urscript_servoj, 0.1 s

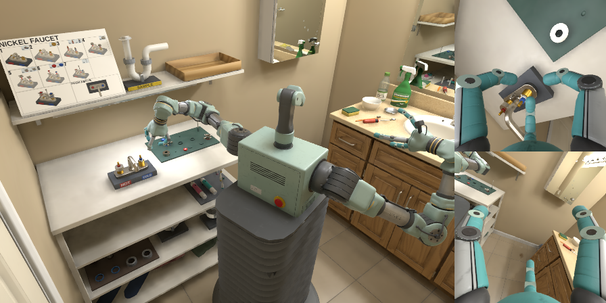R joints 41 46 19 117 -90 100 -133, 398 -250 293, 29 95 -9, 95 -30 -4, 142, tips 0 -82 147, 71 41 147, -71 41 147. L joints 81 64 71 125 -23 -141 24, -107 629 115, -13 38 -91, 86 -42 -29, 46, tips 0 31 132, 27 -16 133, -27 -15 132. Torso joints 248. Base. Camera -793 -466 861, 63 56 -54, 66 -75 -1
servoj([0.7162, 0.8017, 0.3299, 2.0336, -1.5757, 1.7495, -2.3297]) # right
rq_move(0) # right
set_thumb([0.000, -0.082, 0.147]) # right
set_index([0.071, 0.041, 0.147]) # right
set_middle([-0.071, 0.041, 0.147]) # right
servoj([1.4159, 1.1232, 1.2427, 2.1778, -0.4057, -2.4539, 0.4240]) # left
rq_move(172) # left
set_thumb([0.000, 0.031, 0.132]) # left
set_index([0.027, -0.016, 0.133]) # left
set_middle([-0.027, -0.015, 0.132]) # left
set_torso([0.248])
set_base([0.000, 0.000, 0.0000])

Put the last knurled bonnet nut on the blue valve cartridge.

servoj([0.7171, 0.8017, 0.3302, 2.0337, -1.5753, 1.7496, -2.3289]) # right
servoj([1.3806, 0.9854, 1.2974, 2.2703, -0.3722, -2.4707, 0.3006]) # left
set_thumb([0.000, 0.032, 0.132]) # left
set_base([0.000, 0.000, -0.0005])
